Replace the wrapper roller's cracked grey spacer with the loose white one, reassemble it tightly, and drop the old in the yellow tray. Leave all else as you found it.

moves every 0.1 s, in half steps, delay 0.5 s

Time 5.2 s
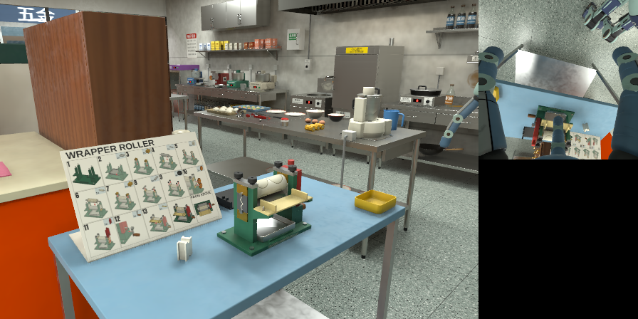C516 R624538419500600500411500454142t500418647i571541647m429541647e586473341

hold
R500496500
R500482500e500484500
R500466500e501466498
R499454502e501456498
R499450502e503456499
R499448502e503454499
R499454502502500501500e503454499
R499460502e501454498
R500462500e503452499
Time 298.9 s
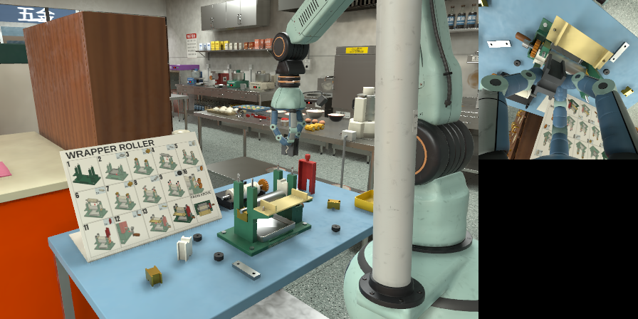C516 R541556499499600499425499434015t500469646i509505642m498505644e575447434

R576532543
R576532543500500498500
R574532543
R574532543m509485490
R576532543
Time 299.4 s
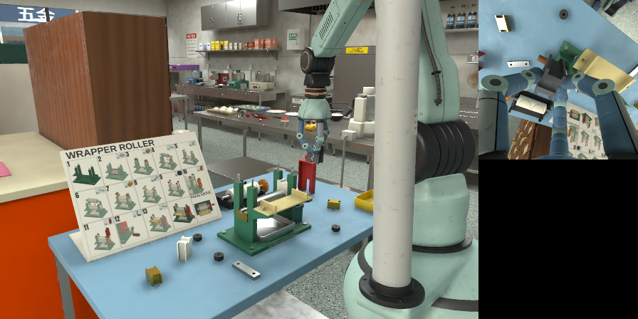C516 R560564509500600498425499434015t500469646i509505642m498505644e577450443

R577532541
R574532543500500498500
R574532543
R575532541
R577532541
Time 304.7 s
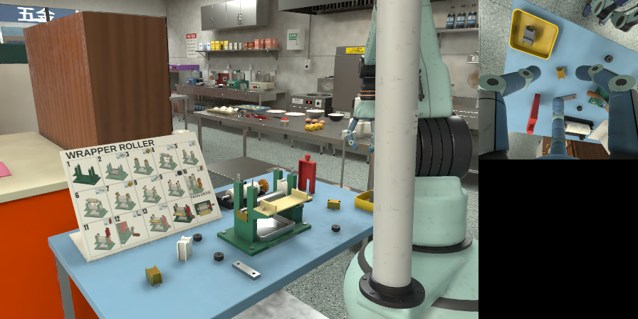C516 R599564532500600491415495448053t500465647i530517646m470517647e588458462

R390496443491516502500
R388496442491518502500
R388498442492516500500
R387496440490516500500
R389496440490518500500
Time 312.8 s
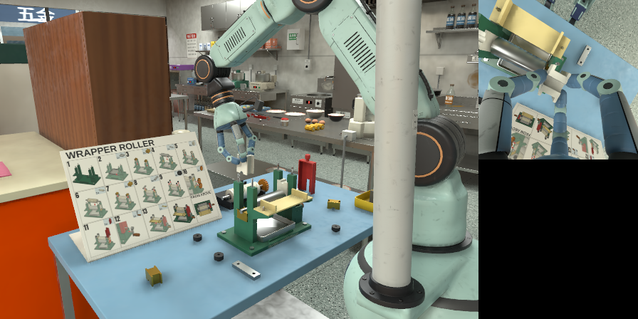C516 R504561480532591473427505432024t500475647i513511644m487511644e545463450

R497516497501498496500
R498524500
R500530500
R500530500
R500530500
R500532500
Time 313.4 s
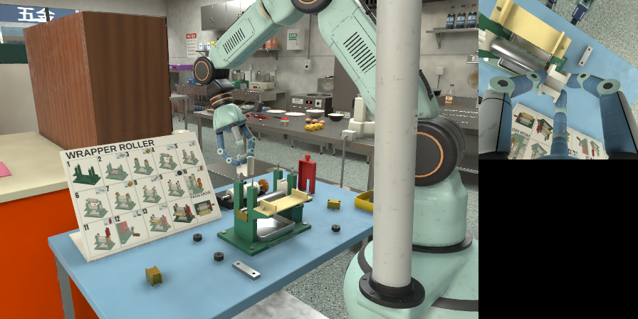C516 R504562479534591474427507432024t500475647i513511644m487511644e543464450

R500536500
R500542500
R500546500
R500546500
R500542500
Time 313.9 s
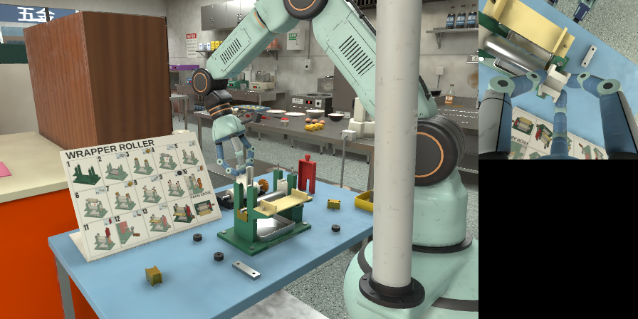C516 R504570479534590474428508431024t500475647i513511644m487511644e540467452

R500538500
R500530500
R500520500
R500510500
hold
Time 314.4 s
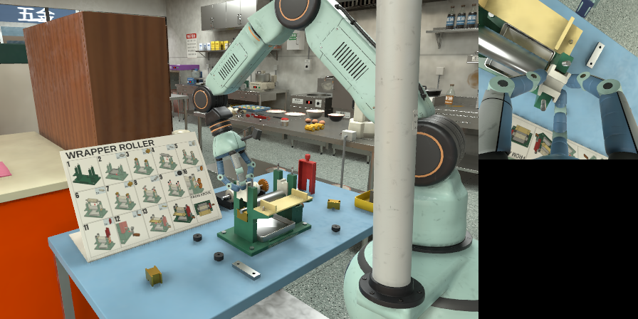C516 R504583479534590474428508431023t500475647i513511644m488511644e536472455

hold
Rt500509497i497495498m504495498
Rt500503499i499498499m501498499
Rt500499500i501501500m499501500
Rt500497500i503502500m497501500
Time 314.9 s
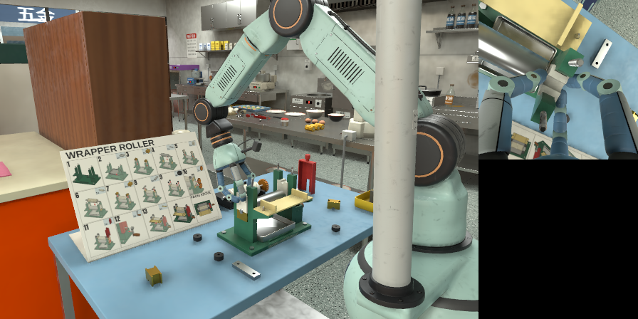C516 R504588480534590474428508431024t500474647i513512644m488512644e535474457

Rt500495499i505502500m495502500
Rt500490500i514505502m485505502
Rt500493499
Rt500497500i510503502m489503502
hold
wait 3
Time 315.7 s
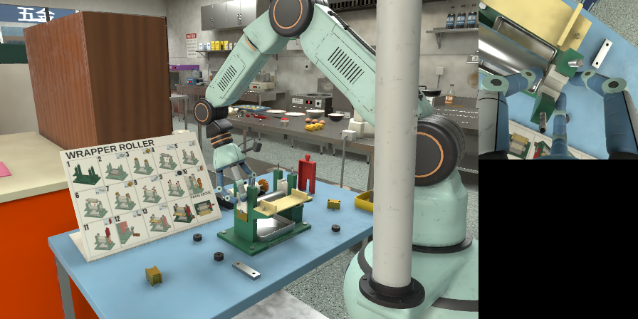C516 R504588479534590474428508431048t500465647i526517645m475516645e535474457

R496474499i501500500
R494444501t500494500i506503501m494503501
R492416500t500482500i517509501m483509501
R491404504502504500500t500480500i518510500m482510500
R487414520506510499500
R483436537509518498500
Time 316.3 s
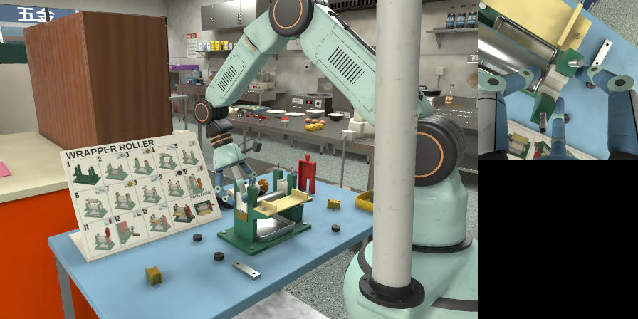C516 R504586479534590474428508431051t500466647i528517646m472517646e535474456

R476466564513528499500
R470488590516534500500
R472506608521542499500
R475516621525550500500
R484520626526556502500
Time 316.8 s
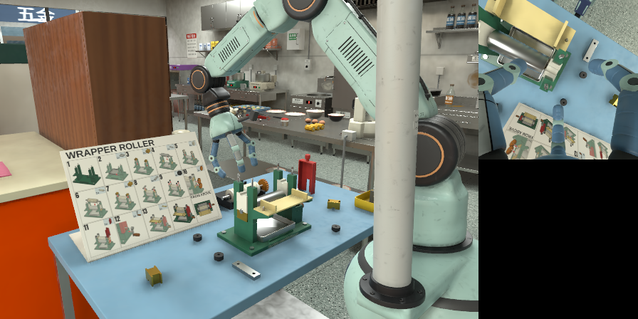C516 R500563485531592476421511440092t500445647i547527646m453527646e541467452

R493520624526558504500
R502520622526560504500
R511522618523558506500
R516528611521556507500
R521536602519554507500
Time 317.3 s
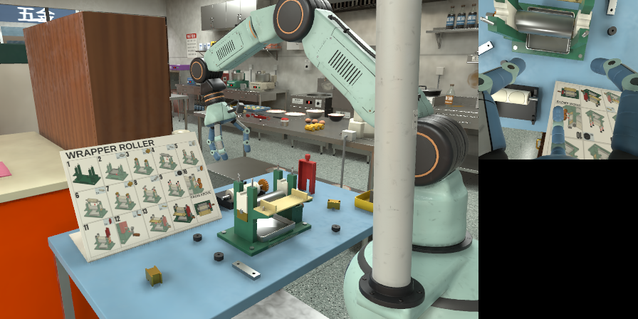C516 R493566516522596483403519483093t500445647i547527646m453527646e537479466

R524548590517548506500
R523558574515544508500
R521568559511540507500
R518576545511538507500
R511586529508534508500
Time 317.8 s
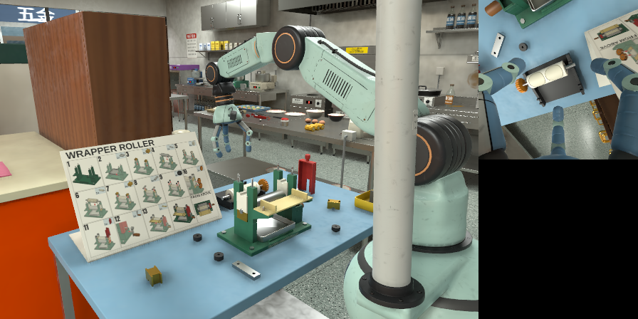C516 R496572543512599491407514533093t500445647i547527646m453527646e539495480

R508586516508530508500
R504574507507524506500
R502554500505516503500
R500528500501508502500
hold
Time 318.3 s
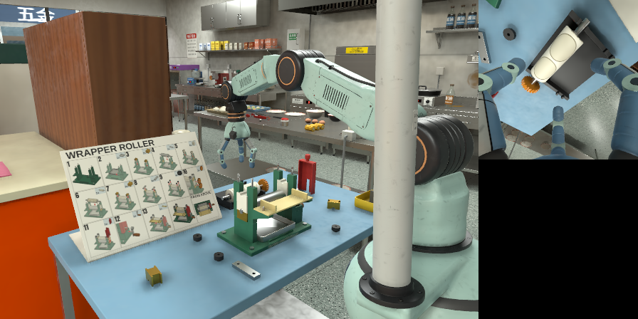C516 R501593559503600497426504567093t500445647i547527646m453527646e543506489

hold
R500500500
R500504500
R500518500
R500534500
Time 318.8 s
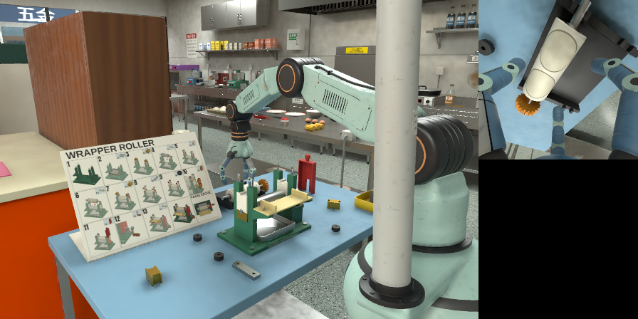C516 R501603559500600499434501575093t500445647i547527646m453527646e543509490

R500544500502500500500
R500542500
R500536498
R500526500
R500514500
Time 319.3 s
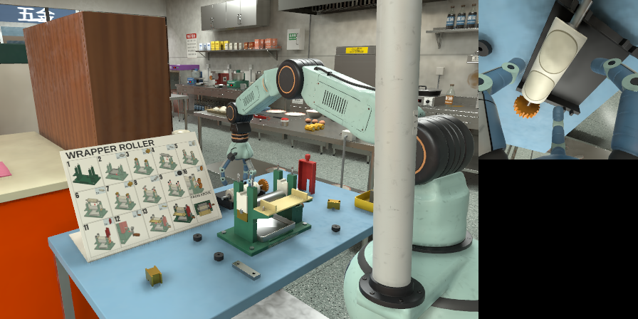C516 R501607559500600499434501575093t500445647i547527646m453527646e542512490

hold
R500500500
Rt500506500i495497500m505497500
hold
hold
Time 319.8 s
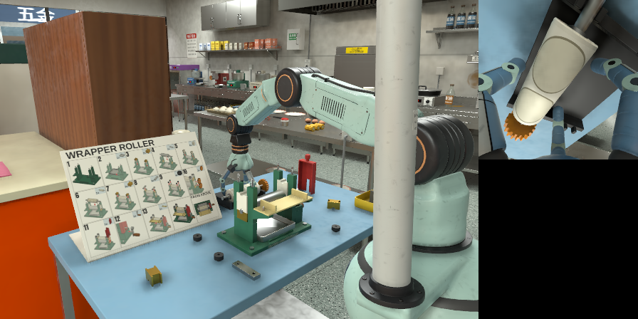C516 R501615559500600500434500575093t500445647i547527646m453527646e542516491

Rt500505500i495497500m505497500
Rt500505500
Ri496497500m504498500
Rt500505500i496498500m504498500
Rt500499500i496498500m504498500
Rt500499500i496498500m504498500
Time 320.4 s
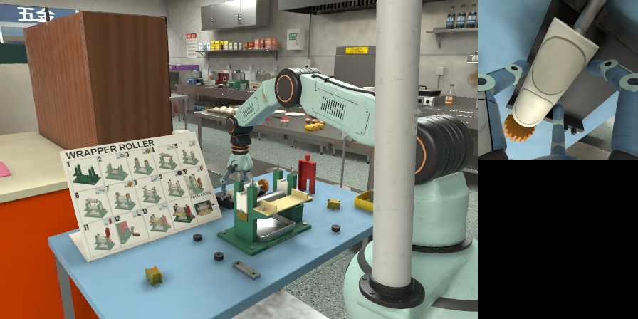C516 R501615559500600500434500575083t500451647i543525646m457525646e542516491

Ri496498500m504498500
Ri496498500m504497500
Ri496498500m504497500
Ri496498500m504497500
Ri496498500m504498500
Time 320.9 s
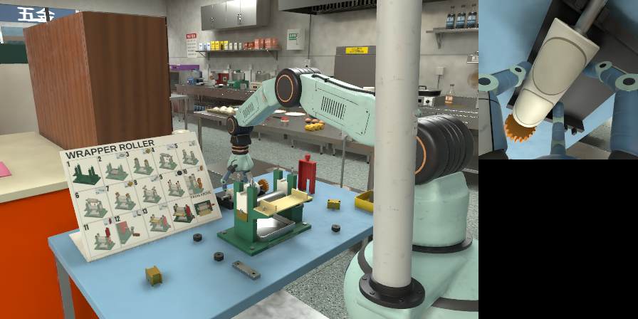C516 R501615559500600500434500575071t500453647i537521646m464521646e542516491

Ri496498500m504498500
Ri496498500m504498500
Ri496498500m504498500
Ri496498500m504498500
Ri496497500m504498500
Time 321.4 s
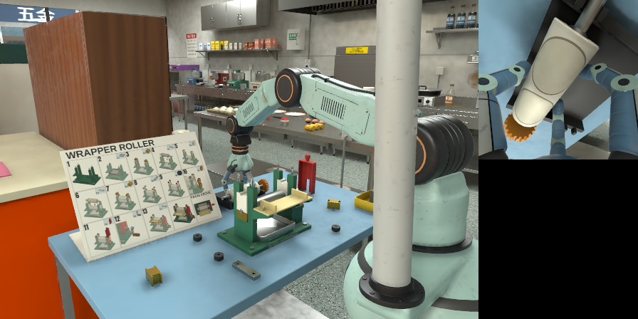C516 R501615559500600500434500575064t500453647i532518646m469518646e542516491

Ri496497500m504498500
Ri496497500m504498500
Ri496498500m504498500
Ri496498500m504498500
Ri496498500m504497500
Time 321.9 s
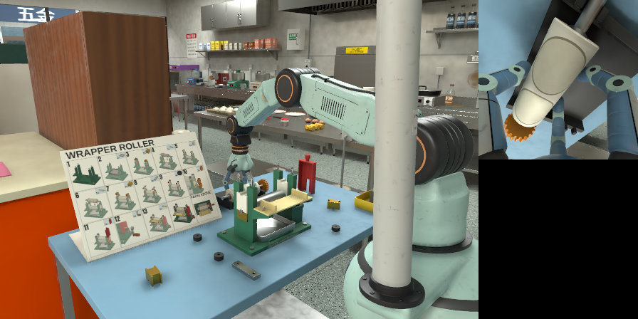C516 R501615559500600500434500575055t500453647i526515646m474515646e542516491

Ri496498500m504497500
Ri496497500m504497500
Ri496497500m505497500
Ri496497500m505497500
Ri495496500m505496500
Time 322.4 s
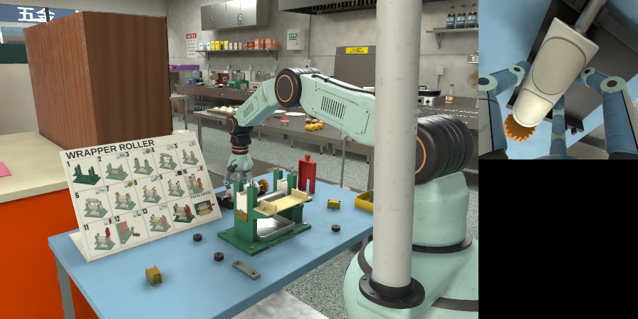C516 R501615559500600500434500575047t500453647i521512647m479512647e542516491

Ri495496499m506496499
Ri494496499m506495499
Ri494496499m506495499
Rt500501500m506495499
Ri494495499m507495499
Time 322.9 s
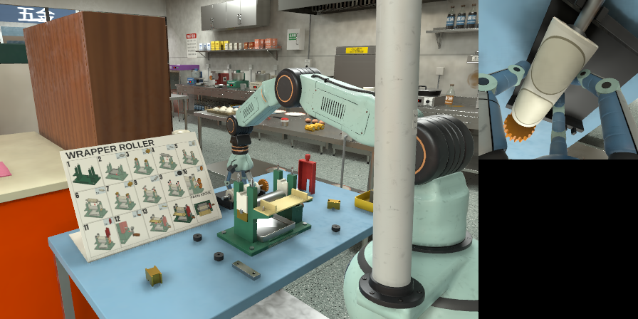C516 R501615559500600500434500575040t500452647i516510647m485510648e542516491

Rt500501500i494495499m507494499
Ri494495499m507494498
Ri496496498m505495497
Rt500509498i489492492m512491491
Rt500517497i481487486m520486485
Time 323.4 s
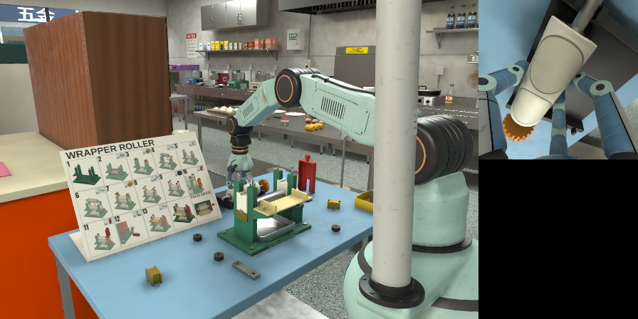C516 R501615559500600500434500575035t500451647i511508648m489508648e542516491

Rt500521495i477484481m524483480
Rt500520496
Rt500521496
Rt500520496
hold
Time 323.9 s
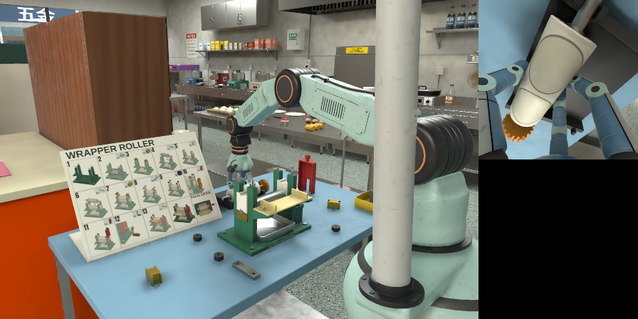C516 R501615559500600500434500575027t500453646i507506647m495506647e542516491

hold
R500468498
R501440496
R506412485
R509400469
R512398449500500498500
R518410432
R521418421
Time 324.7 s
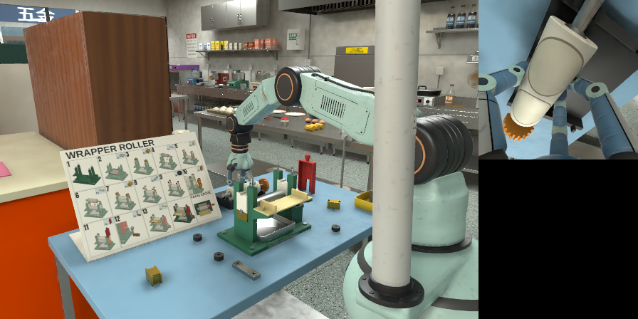C516 R501610559500600501434499575026t500453646i506506646m495506647e542512490

R522426417
R523428415499500498500
R523428413
R523428413
R523432415499500498500
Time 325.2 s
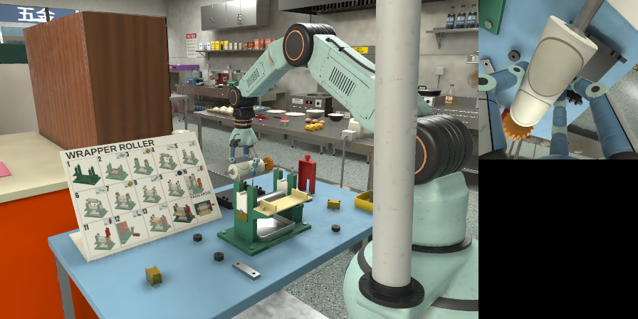C516 R506584542500600502434499575026t500453646i506506646m495506647e547484478

R524434411
R525440411
R523460415500502498500
R520486425
R514522444
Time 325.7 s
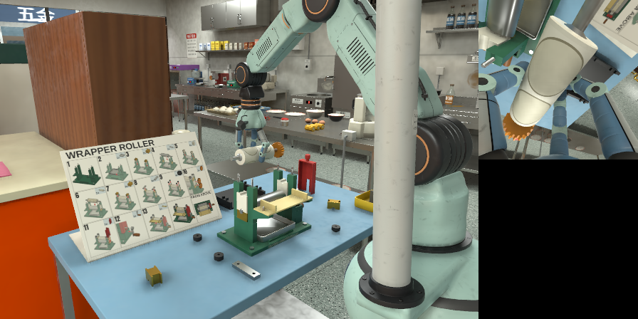C516 R512566519501600502434499575026t500453646i506506646m495506647e555463458

R508548465
R504554484
R501544494
R500524498
hold
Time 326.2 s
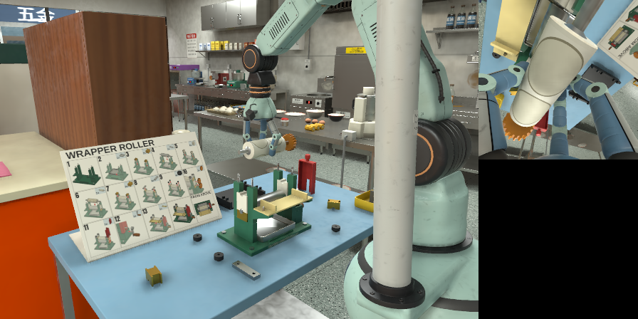C516 R518562500501600503434498575026t500453646i506506646m495506647e564452443

hold
R502498500
hold
R500500500500500498500
R498502500501498496500
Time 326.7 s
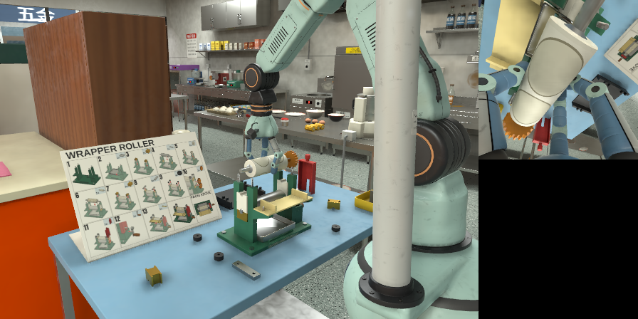C516 R518572498502600503434499575026t500453646i506506646m495506647e561454446

R498510500501498496500
R500518498
R500524498
R500526500
R500528500
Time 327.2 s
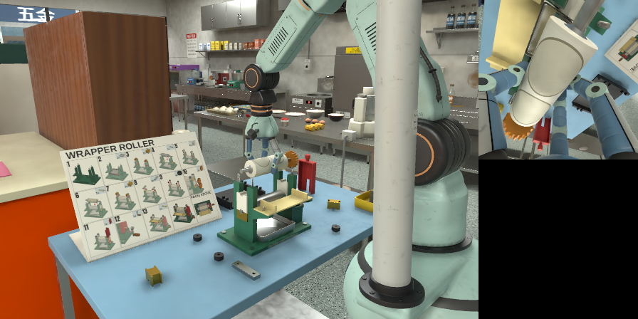C516 R518572498503600503434500575026t500453646i506506646m495506647e560454446

R500528500
R500528500
R500530500
R500528498
R500522498
